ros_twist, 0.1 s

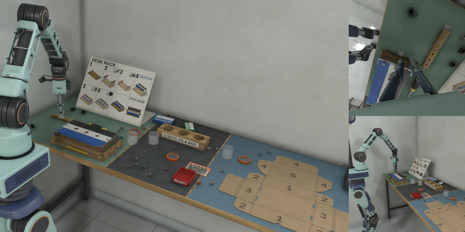R 500 177 108, 0 -1 -100, 80 60 -1, 20. Base. Camera -780 -921 962, 83 33 -45, 41 -91 9

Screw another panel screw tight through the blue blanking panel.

twist: {linear: {x: 0.060, y: 0.045, z: 0.000}, angular: {x: 0.00, y: 0.01, z: 1.57}}
gripper: {position: 0.020}
cmd_vel: {linear: {x: 0.000, y: 0.000}, angular: {z: 0.00}}
